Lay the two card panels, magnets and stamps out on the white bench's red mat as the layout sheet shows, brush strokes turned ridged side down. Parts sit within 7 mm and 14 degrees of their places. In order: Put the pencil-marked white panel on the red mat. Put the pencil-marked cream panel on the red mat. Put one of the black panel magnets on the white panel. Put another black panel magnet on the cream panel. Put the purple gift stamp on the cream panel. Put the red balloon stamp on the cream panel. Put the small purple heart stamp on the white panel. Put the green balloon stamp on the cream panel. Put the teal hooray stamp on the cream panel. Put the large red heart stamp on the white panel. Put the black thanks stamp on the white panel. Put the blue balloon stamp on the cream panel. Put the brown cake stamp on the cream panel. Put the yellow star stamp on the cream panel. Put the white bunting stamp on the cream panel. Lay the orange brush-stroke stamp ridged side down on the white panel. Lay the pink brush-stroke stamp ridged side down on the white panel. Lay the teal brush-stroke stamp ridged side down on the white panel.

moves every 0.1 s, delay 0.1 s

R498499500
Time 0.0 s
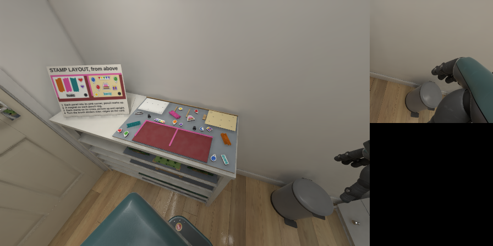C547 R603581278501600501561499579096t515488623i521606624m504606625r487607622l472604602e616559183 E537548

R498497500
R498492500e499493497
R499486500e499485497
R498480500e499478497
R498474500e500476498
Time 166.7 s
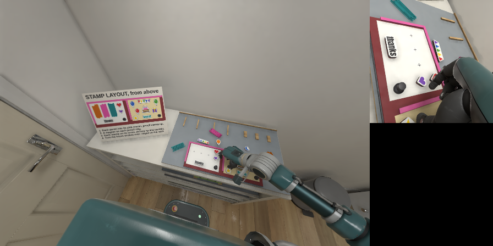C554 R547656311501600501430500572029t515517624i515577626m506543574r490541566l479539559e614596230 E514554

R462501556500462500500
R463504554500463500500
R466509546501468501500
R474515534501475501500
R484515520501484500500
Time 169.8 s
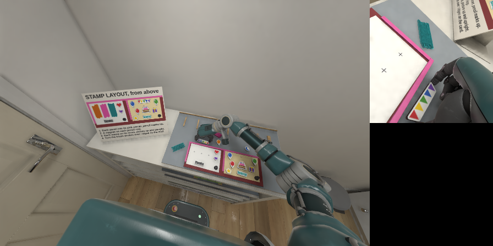C554 R528668340501600501401500514039t515509624i515583625m506543572r490540563l479539557e591606268 E514554

R499501498t501510500i501491500m500500497r500500497
R499499498m500500497l500500498
R499496498t500505500i500495500m500500497r500500497l500500498
R499488499t499500500i500501500m500500497
R499481499t499494500i499507500r500501499
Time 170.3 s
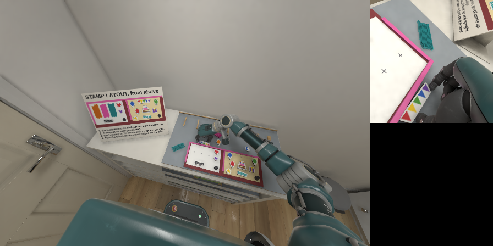C554 R528664339501600501401500514027t515518624i515576625m507544567r490540559l479540553e592605267 E514554

R499485499t500494500m500500506r500500503l500499503
Rt500495500i500505500m500499507
Rm500500506
Rm500501503r500500502l500500502
Rr500500502
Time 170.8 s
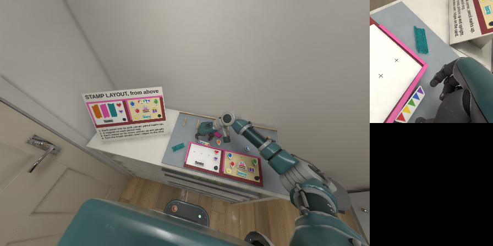C554 R528662339501600501401500514036t515512624i515582625m507544574r490540563l478539557e593604267 E514554

Rr500500502l501500502
Rt500495500i500505500r500500502
Rt500489500i500511500r500500502l500500502
Rt500488500i500512500l500500501
hold
hold
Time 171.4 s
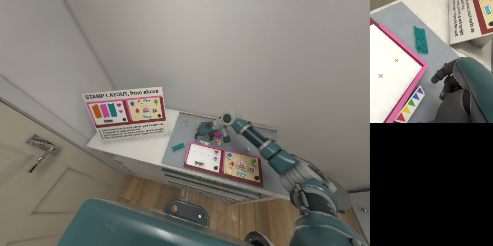C554 R528662339501600501401500514053t515501624i515594625m507544574r490540566l478539559e593604267 E514554

hold
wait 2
R500495496
R500492494
R501497493
R501505493
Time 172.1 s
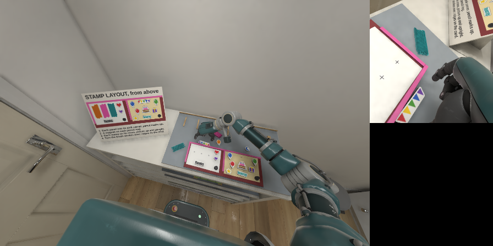C554 R529660337500600501401500514056t515498624i515595625m507544574r490540566l479539559e594604266 E514554

R500506495
hold
hold
R499507499
R499513499
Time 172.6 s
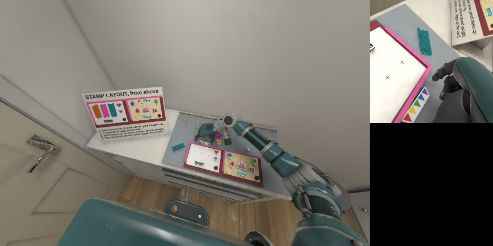C554 R529662336500600501401500514056t515498624i515595625m507544574r490540566l479539559e594605265 E514554

R499514499
R499510499
R499508499
R499506499
R499503500
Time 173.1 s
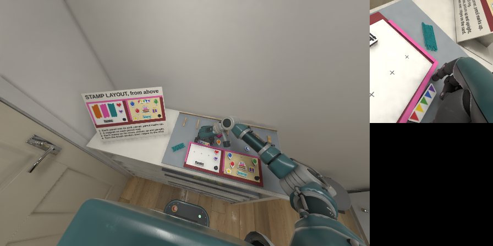C554 R529668336500600501401500514056t515498624i515595625m507544574r490540566l479539559e593607265 E514554

hold
hold
Rt500506500i500494500
Rt500512500i500489500
Rt500513500i500487500
Rt500506501i500495501m500500499
